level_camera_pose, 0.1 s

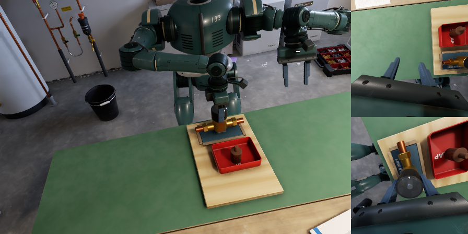R 73 655 720, 0 100 0, 10 1 -100, 57. L 336 551 723, 5 94 -33, -98 11 16, 50. Base. Camera 777, -10 67 74, 99 14 0
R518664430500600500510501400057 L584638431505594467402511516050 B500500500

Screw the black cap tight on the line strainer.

R518664430500600500504500400045
